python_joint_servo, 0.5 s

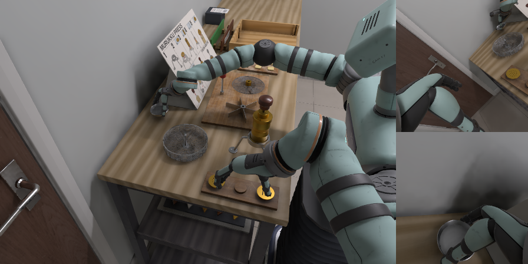R joints 102 41 -94 57 -133 62 -90, 777 -174 41, 28 30 -91, 72 -69 -1, 70, tips 13 -4 105, 17 81 107, 3 77 105. L joints 87 109 -32 142 130 -98 95, 382 260 239, 0 0 -100, -100 0 0, 81, tips 13 10 103, 18 -89 104, 3 -90 105. Torso joints 152. Base. Camera 369 609 709, 22 -70 -68, -96 -29 -2
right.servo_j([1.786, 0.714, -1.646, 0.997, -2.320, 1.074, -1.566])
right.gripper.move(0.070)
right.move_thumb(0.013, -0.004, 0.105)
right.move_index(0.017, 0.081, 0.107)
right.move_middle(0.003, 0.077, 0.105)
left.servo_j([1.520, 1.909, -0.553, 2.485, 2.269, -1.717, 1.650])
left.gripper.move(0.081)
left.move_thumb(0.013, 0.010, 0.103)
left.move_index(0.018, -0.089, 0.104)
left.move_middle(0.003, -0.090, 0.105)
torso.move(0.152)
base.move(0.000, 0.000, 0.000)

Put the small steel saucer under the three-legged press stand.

right.servo_j([2.011, 0.857, -1.762, 1.550, -2.480, 1.525, -1.190])
right.gripper.move(0.055)
right.move_thumb(0.012, 0.004, 0.107)
right.move_index(0.017, 0.080, 0.107)
right.move_middle(0.003, 0.071, 0.104)
left.servo_j([1.520, 1.908, -0.554, 2.484, 2.267, -1.716, 1.650])
